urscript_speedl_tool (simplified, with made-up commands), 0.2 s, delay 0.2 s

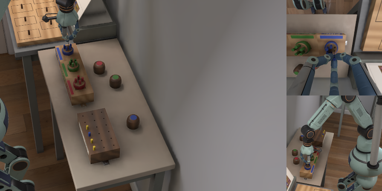R -229 1300 1553, 0 100 -1, 19 1 98, 4, tips 0 -10 146, 9 5 146, -8 5 146. Base. Camera 1427, 5 72 69, 100 -7 0

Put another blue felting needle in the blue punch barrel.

speedl(in_tool([-0.003, -0.001, 0.029, 0.00, 0.00, 0.00]), a=5)
rq_move(255)
set_thumb([0.000, 0.000, 0.000])
set_index([0.000, 0.000, 0.000])
set_middle([0.000, 0.000, 0.000])
set_base([0.000, 0.000, 0.00])
